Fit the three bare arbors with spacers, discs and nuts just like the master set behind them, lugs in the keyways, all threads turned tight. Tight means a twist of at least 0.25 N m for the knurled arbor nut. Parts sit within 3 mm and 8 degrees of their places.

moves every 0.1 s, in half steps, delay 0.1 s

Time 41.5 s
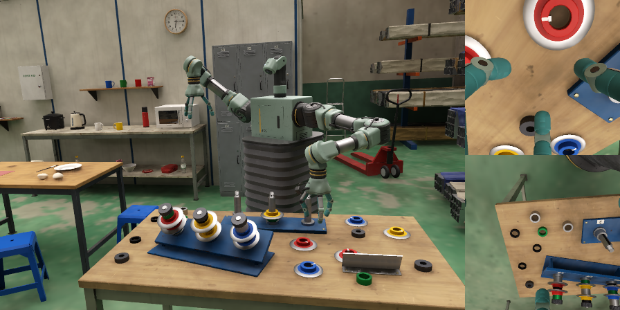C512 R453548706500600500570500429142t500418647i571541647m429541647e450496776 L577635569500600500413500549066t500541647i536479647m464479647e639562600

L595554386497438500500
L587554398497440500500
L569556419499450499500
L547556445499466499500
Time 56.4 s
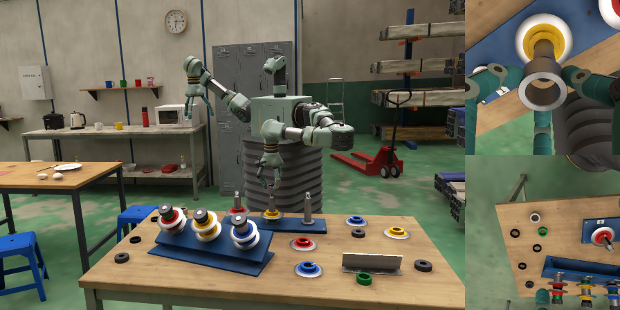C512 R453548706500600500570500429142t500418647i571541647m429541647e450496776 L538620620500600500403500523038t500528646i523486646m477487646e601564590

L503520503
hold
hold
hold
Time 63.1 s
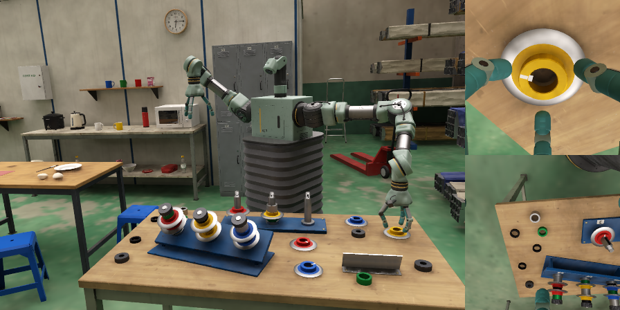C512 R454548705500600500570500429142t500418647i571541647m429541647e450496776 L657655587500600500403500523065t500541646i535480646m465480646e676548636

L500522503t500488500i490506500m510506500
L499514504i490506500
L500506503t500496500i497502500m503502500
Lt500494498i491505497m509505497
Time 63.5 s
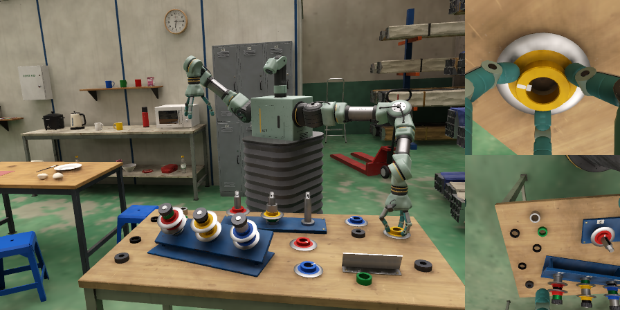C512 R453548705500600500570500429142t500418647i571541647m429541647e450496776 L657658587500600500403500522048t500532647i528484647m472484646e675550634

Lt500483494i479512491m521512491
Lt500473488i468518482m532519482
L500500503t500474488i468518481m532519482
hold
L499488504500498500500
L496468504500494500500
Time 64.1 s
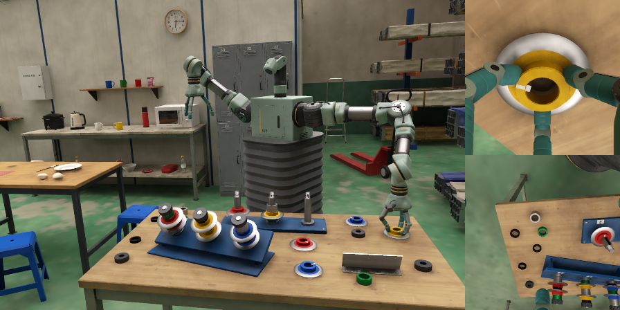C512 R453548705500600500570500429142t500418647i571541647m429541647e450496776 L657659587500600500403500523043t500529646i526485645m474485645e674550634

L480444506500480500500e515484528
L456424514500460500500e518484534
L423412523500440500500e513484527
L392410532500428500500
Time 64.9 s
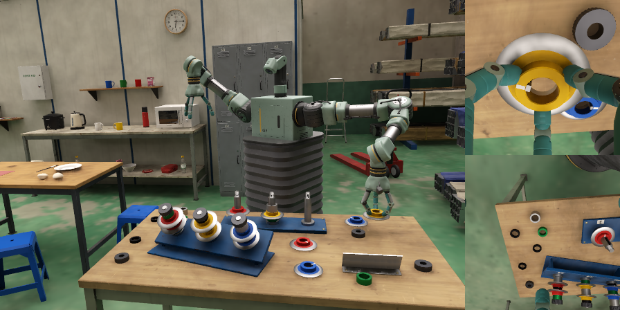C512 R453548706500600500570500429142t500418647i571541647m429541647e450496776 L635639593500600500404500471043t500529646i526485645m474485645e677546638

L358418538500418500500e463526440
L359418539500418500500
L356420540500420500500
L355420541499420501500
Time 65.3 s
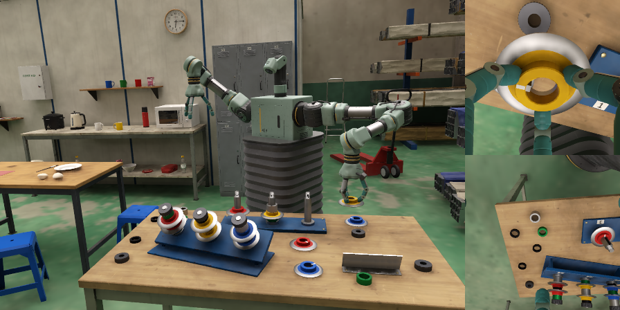C512 R454549705500600500570500429142t500418647i571541647m429541647e450496776 L611627598500600500427500432043t500529646i526485646m474485645e672549629

L352432541500420500500
L348448543500420500500
L345466545501418501500e353516381
L343476548500418500500e338512389
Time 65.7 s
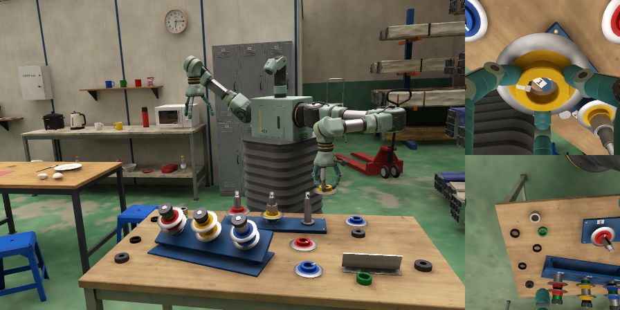C512 R454548705500600500570500429142t500418647i571541647m429541647e450496776 L587616604500600500464500407043t500529646i526485645m474485645e656553612

L343482551499418501500
L343484554500420500500
L350488555500420503500
L362490551500420503500
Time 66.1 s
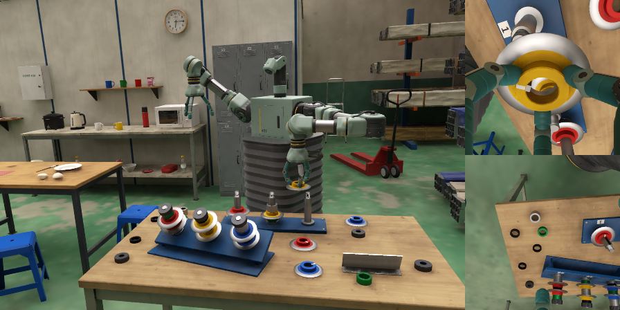C512 R453548705500600500570500429142t500418647i571541647m429541647e450496776 L561613612501600499509499400043t500529646i526485645m474485645e628556595

L389502543499430501500
L420520531500448500500
L451536519500468500500i470519482
L476542510501484501500
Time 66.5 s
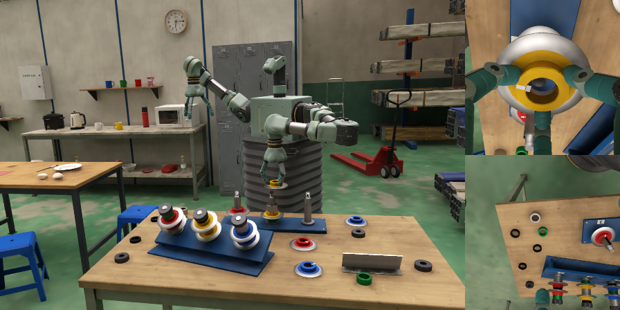C512 R453549706500600500570500429142t500418647i571541647m429541647e450496776 L540614619501600499548499412043t500529646i525485645m474485645e604561589

L492540506
L500538503
L501530501
L501516501
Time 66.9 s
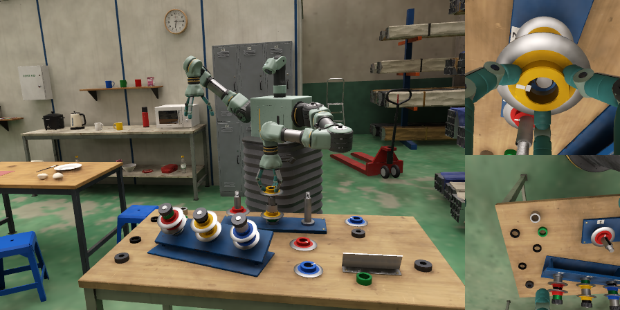C512 R453548706500600500570500429142t500418647i571541647m429541647e450496776 L537622620500600500554500416043t500529646i526485646m474485645e600566590

hold
hold
hold
L500502500499498501500
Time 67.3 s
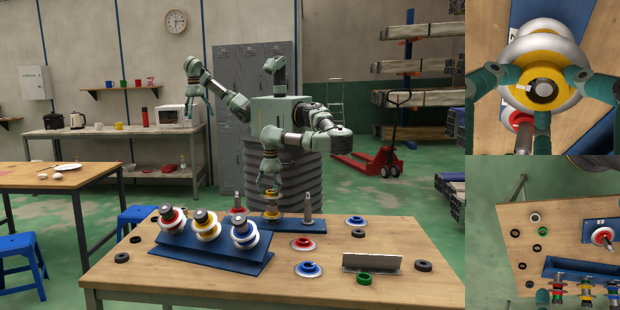C512 R453548706500600500570500429142t500418647i571541647m429541647e450496776 L537625620500600500554500416043t500529646i526485646m474485645e601568590

L501510499
L501518499
L503524500i469518482m530520482
L501530501
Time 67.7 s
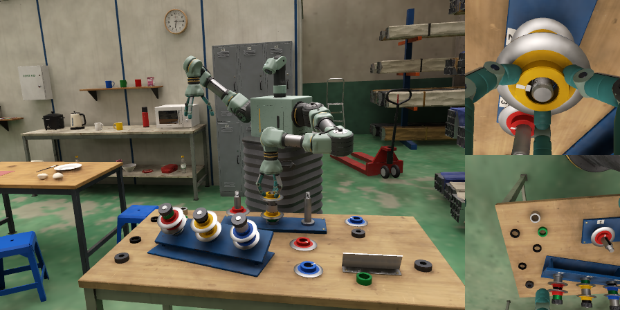C512 R453548706500600500570500429142t500418647i571541647m429541647e450496776 L537627620500600500554500416043t500529646i526485646m474485645e601569590

L501538501t500481492i476514488m524515488
L500530503t500493498i491505497m509505497
Lt500501500i501500500m500499500
L500502503500500500500t500502500i502499500m499499500
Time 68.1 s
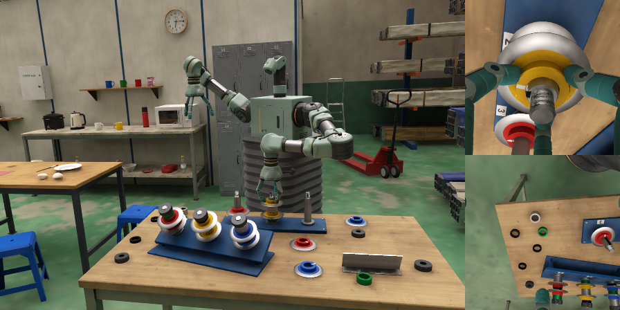C512 R453548706500600500570500429142t500418647i571541647m429541647e450496776 L537633620500600500554500416045t500530646i526485646m473485646e601573591

L501498501t500503500i503499500m498498500
Lt500503500i503498500m497498500
Lt500508500i507496500m493496500
hold
Li507496500
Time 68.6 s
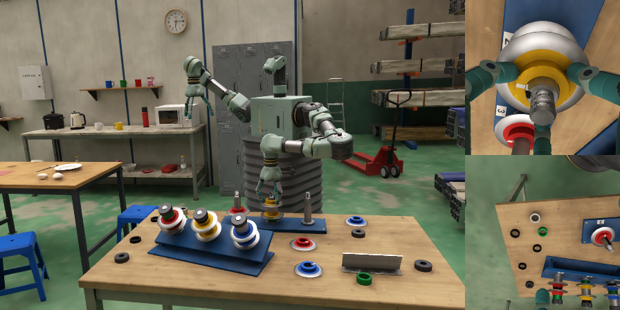C512 R453548706500600500570500429142t500418647i571541647m429541647e450496776 L537633620500600500554500416054t500535646i530483646m470482646e601573591

Li505497501m496498501
Li504497501m498499501
hold
L501500501
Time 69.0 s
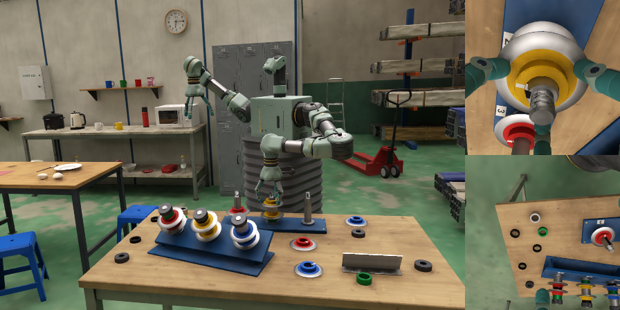C512 R453548706500600500570500429142t500418647i571541647m429541647e450496776 L537633620500600500554500416067t500541646i537479647m464479647e601573591

Lt500500501
hold
Li501499501
Li500500501
hold
L503492503
L503476503
L501452501i499500500
L501432501i499501499
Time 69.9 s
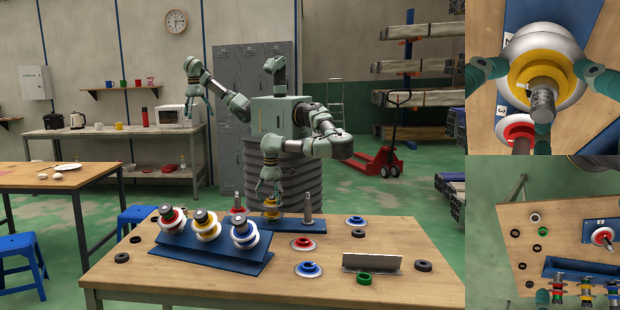C512 R453549706500600500570500429142t500418647i571541647m429541647e450496776 L537632620500600500554500416067t500541647i537479647m464479647e601572591

L501424501
L501428501
L503446503
L501468501
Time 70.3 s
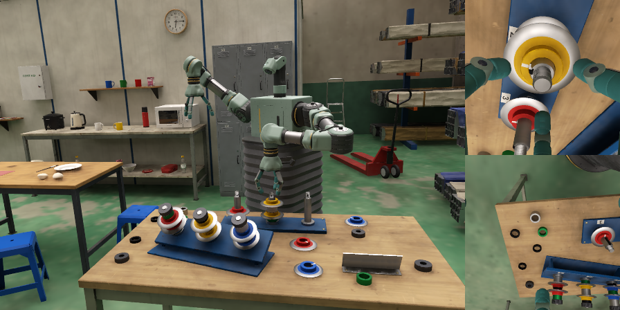C512 R453548706500600500570500429142t500418647i571541647m429541647e450496776 L537621620500600500554500416066t500541647i536479647m464479647e601566590

L501484501
L501494501
hold
hold
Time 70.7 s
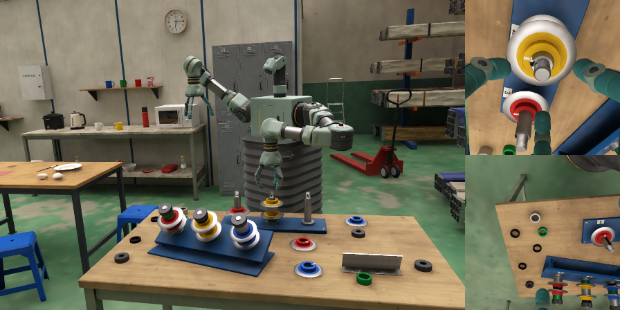C512 R453548706500600500570500429142t500418647i571541647m429541647e450496776 L537618620500600500554500416066t500541647i536479646m464479647e600564589

B501498500
B505493500
B510486500
B515478499
B520471499
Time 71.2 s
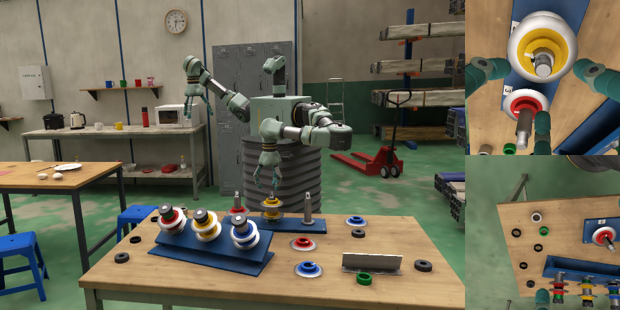C512 R452548706500600500570500429142t500418647i571541647m429541647e447496776 L535618620499600500554500416066t500541647i536479646m464479647e597564590

B525464499
B529459499
B532454499
B535449499
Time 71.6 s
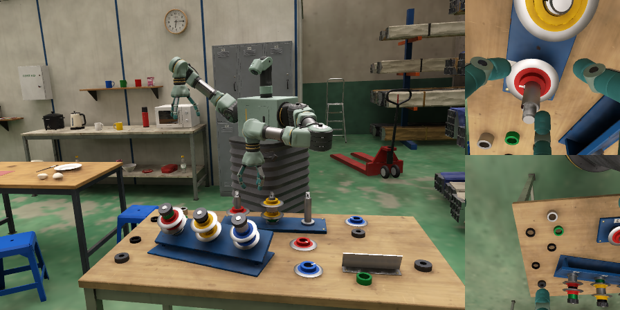C512 R432549710500600500570500429142t500418647i571541647m429541647e429496780 L516618623500600500554500416066t500541647i536479646m464479647e578564593

B538446498
B539444498
B540442498
B540441498
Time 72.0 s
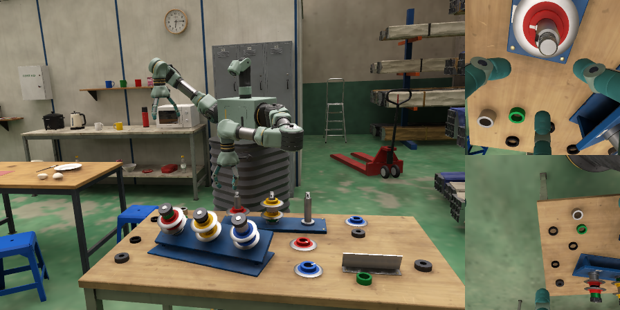C512 R405548715500600500570500428142t500418647i571541647m429541647e403496786 L489618629500600500554500416066t500541647i536479646m464479647e551564598

B540442498
B539444499
B537447499
B534451499
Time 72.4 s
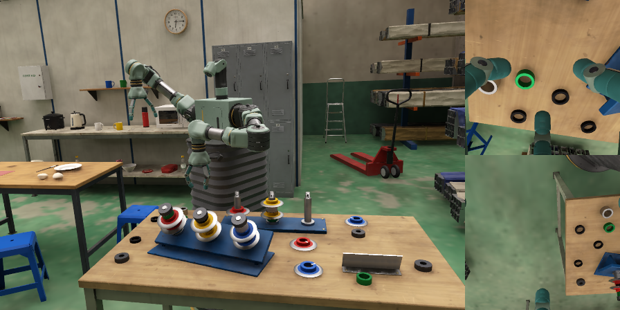C512 R375549722500600500569500428142t500418647i571541647m429541647e373496792 L458618635500600500553500415066t500541647i536479646m464479647e521564604

B531455498
B528460499
B524466499
B519473499
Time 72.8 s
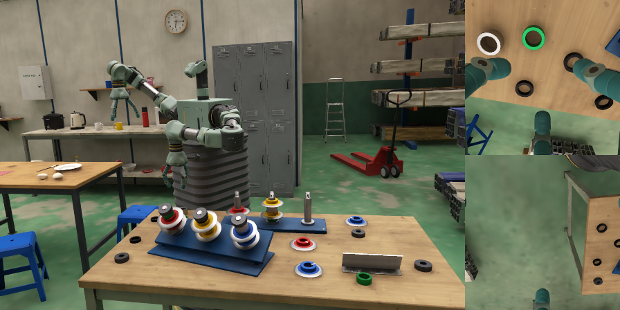C512 R351549727500600500569500428142t500418647i571541647m429541647e350496797 L434618640500600500553500415066t500541647i536479646m464479647e497564608

B513480499
B508488500
B504495500
hold
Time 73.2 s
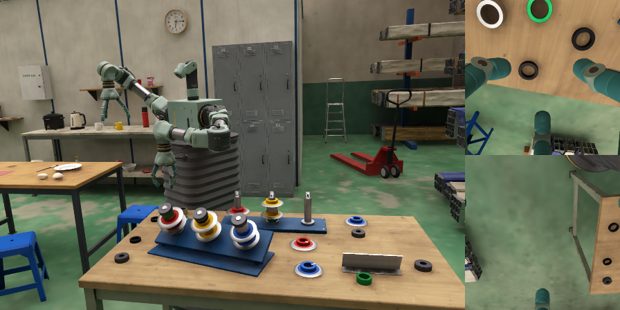C512 R340549730501600500569500428142t500418647i571541647m429541647e339495800 L423618642500600500553500415066t500541647i536479646m464479647e486564610

hold
hold
hold
hold
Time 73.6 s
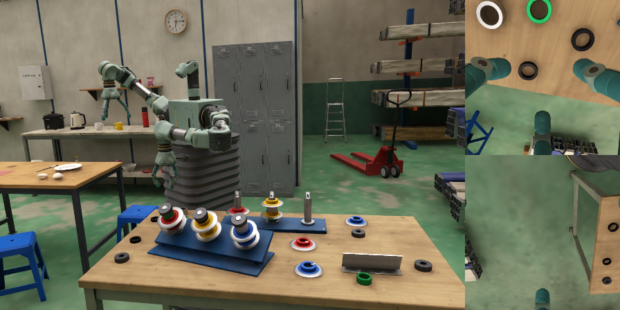C512 R341548729500600500569500428142t500418647i571541647m429541647e339496800 L424618642500600500553500415066t500541647i536479646m464479647e486564610

hold
hold
hold
hold
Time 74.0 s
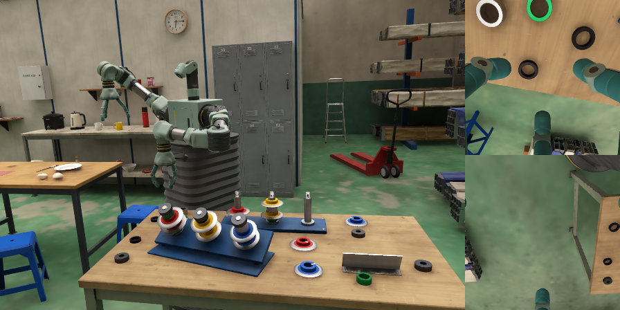C512 R340549729500600500569500428142t500418647i571541647m429541647e339496800 L423618642500600500553500415066t500541647i536479646m464479647e485564610

hold
hold
hold
L492516506
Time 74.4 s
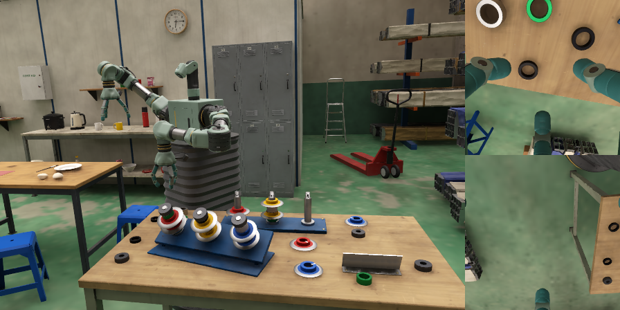C512 R341548729500600500569500428142t500418647i571541647m429541647e339496800 L423618642500600500553500415066t500541647i536479646m464479647e485564610

L479538510
L465566516
L451586519
L441606524
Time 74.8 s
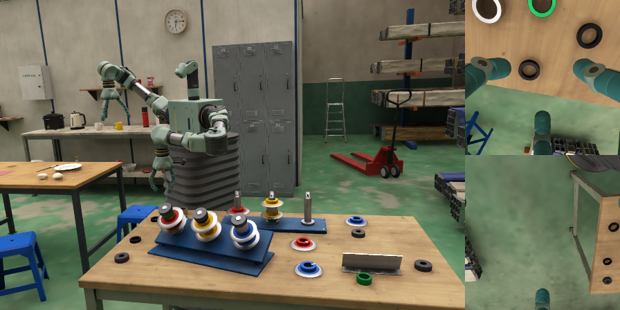C512 R341548729500600500569500428142t500418647i571541647m429541647e339496800 L419625643500600500553500415066t500541647i536479646m464479647e482567611

L435616527500500500500
L438616527
L447606524
L464588518
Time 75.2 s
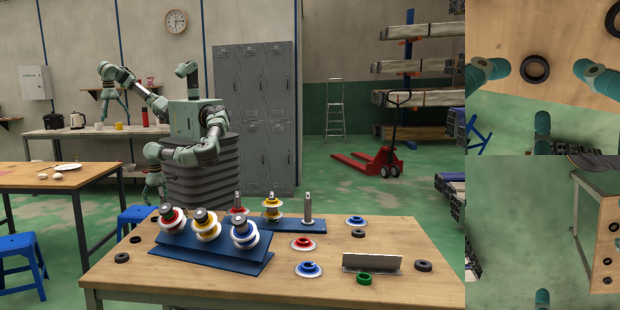C512 R340549729500600500569500428142t500418647i571541647m429541647e339496799 L408644647501600500553500415066t500541647i536479646m464479647e472580614

L478568512
L490540504
L497518503
hold
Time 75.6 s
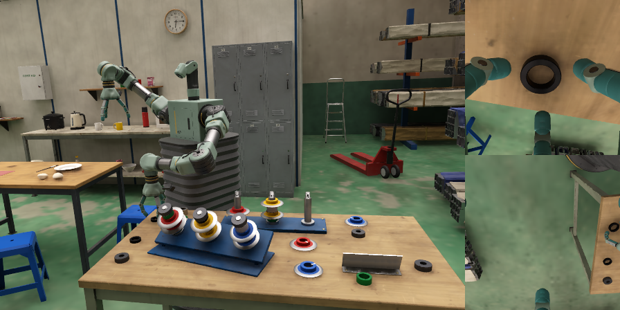C512 R341548729500600500569500428142t500418647i571541647m429541647e339496800 L404655649500600500553500415066t500541647i536479646m464479647e467588618

hold
hold
L501508501
L501518504
L501528504
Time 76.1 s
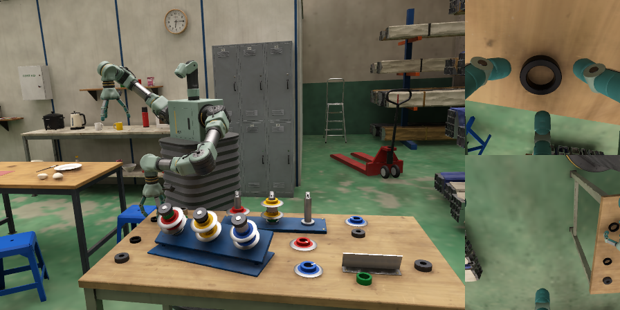C512 R341548729500600500569500428142t500418647i571541647m429541647e339496800 L404655649500600500553500415066t500541647i536479646m464479647e467589618

L503528503t500495500i496502500m504502500
L501522501t500487500i490506500m511506500
L501514501t500487500i490506500
Lt500494499i490506500m511506499
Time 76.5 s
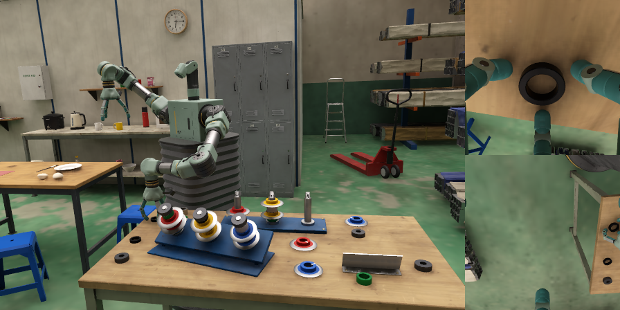C512 R340548729500600500569500428142t500418647i571541647m429541647e339496800 L404660649500600500553500415058t500536647i533481647m467481647e467591619

Lt500498500i496502500m505503500
Li500499500m505503500
Lt500493498i493504497m507504497
Lt500483493i481511491m519511491
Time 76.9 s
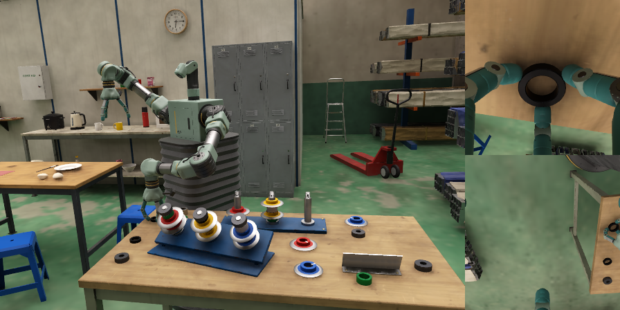C512 R341548729500600500569500428142t500418647i571541647m429541647e339496800 L404660649499600500553500415044t500529647i526485647m474485647e467592620

Lt500475488i470517483m529517483
L507492501
L508470500t500476489i471517483m529517483
L525448494i470517483
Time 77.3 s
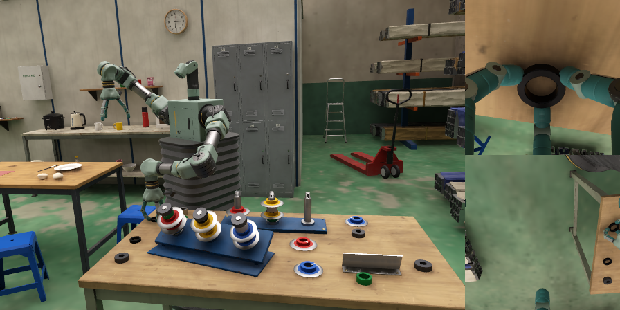C512 R340549729500600500569500428142t500418647i571541647m429541647e339496799 L404661649500600500553500415039t500526646i525486645m476486646e467592620

L548432485
L582426476
L613428467
L635430458
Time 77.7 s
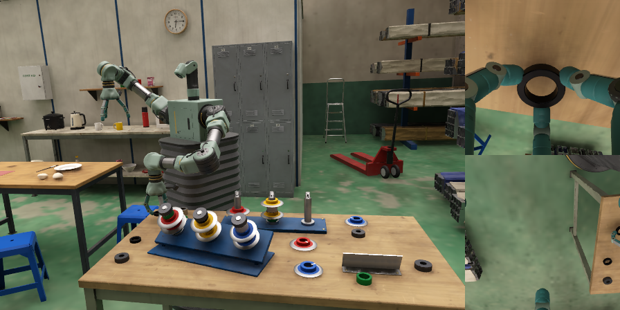C512 R340549729500600500569500428142t500418647i571541647m429541647e339496800 L410652647500600500553500415038t500526646i525486645m477486646e473586616

L645432453i471516484m528518484
L648432453
L648432453
L648432453
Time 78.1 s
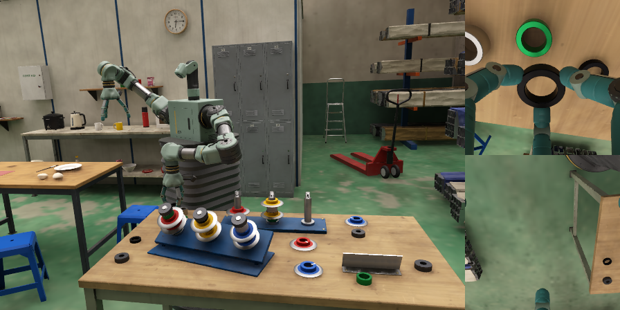C512 R341548729500600500569500428142t500418647i571541647m429541647e339496800 L433640639499600500553500415038t500526646i525486645m476486646e498576614

L648432453
L649430455
L649432458
L652432466
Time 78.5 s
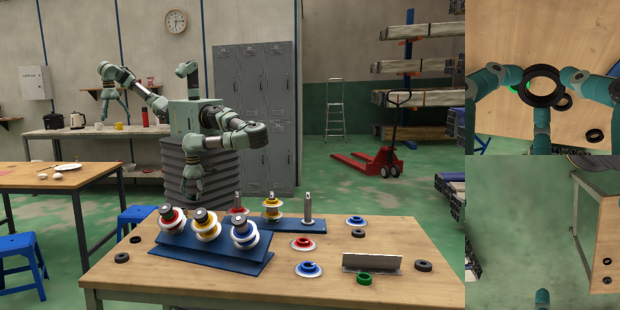C512 R341548729500600500569500428142t500418647i571541647m429541647e339496799 L457630631500600500553500415038t500526646i525486645m476486646e527562621

L655436477e635424616
L650444489
L637456499
L613478503
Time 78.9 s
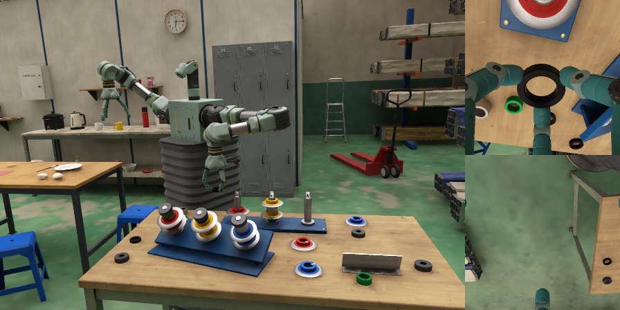C512 R341548729500600500569500428142t500418647i571541647m429541647e339496799 L482619626500600500553500415038t500526646i525486645m476486646e551548640

L585502504
L555524503
L530536504
L514540503
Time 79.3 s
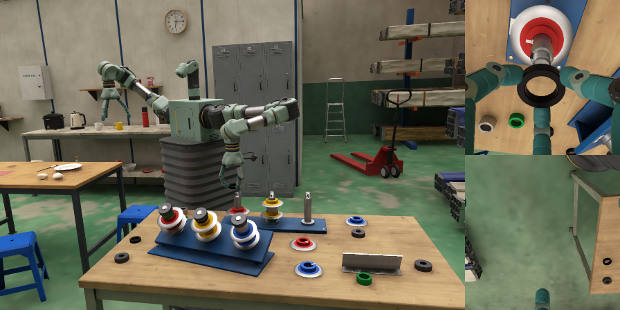C512 R341548729500600500569500428142t500418647i571541647m429541647e339496799 L499618626500600500553500415038t500526646i525486645m476486646e561542655

L506540503
L503532503
L501518504
L500506503
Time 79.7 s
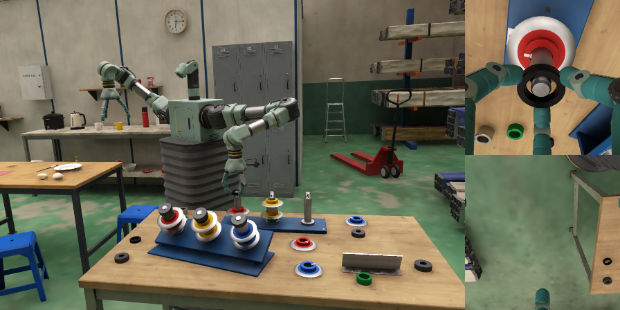C512 R341548729500600500569500428142t500418647i571541647m429541647e339495799 L500625626500600500553500415038t500526646i525486645m476486646e561543654

Lt500477489i471515484m527517484
hold
hold
hold
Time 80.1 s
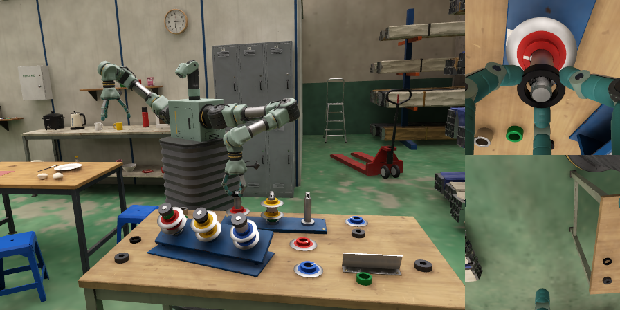C512 R341548729500600500569500428142t500418647i571541647m429541647e339495799 L500627626500600500553500415038t500526646i524486645m476486646e560543654

hold
L499496504
hold
L497496503
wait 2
L500496503
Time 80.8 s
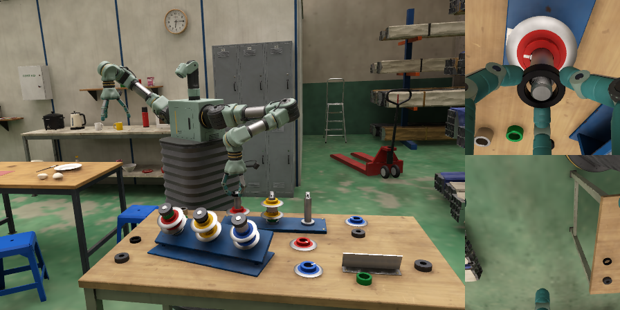C512 R341548729500600500569500428142t500418647i571541647m429541647e339496799 L500627626500600500553500415038t500526646i524486645m476486646e560543654

hold
L503496503
L504498504
L506502503
L503506503
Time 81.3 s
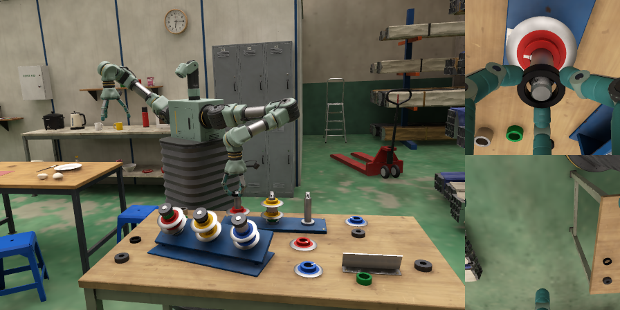C512 R341548729500600500569500428142t500418647i571541647m429541647e339496799 L500627627500600500553500415038t500526646i524486645m476486646e560543654

L503512503
L500518503
L500530503
L500546503
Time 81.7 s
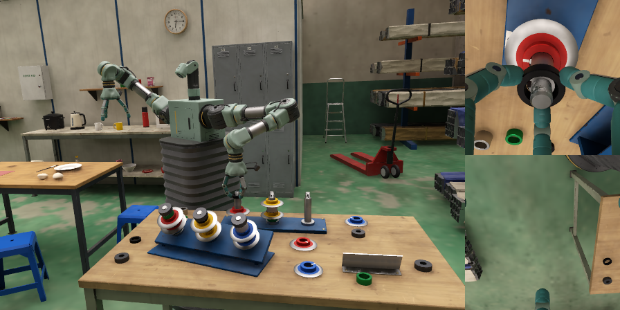C512 R341548729500600500569500428142t500418647i571541647m429541647e339495799 L501629626500600500553500415038t500526646i524486645m476486646e560543653

L500554503
L501552501
L500540503t500488496i484509494m515509494
L500524503t500501500i499500500m501500500
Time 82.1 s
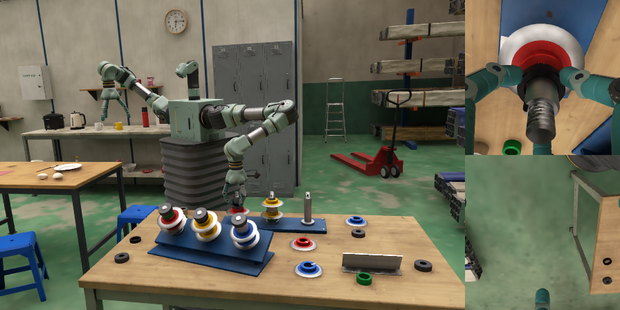C512 R341548729500600500569500428142t500418647i571541647m429541647e339496799 L500638626500600500553500415038t500526646i524486645m476486646e558545650

Lt500501500i501499500m499499500
Lt500502500i502499500m498499500
Lt500503500i502498500m497499500
Lt500509500i507496500m493496500
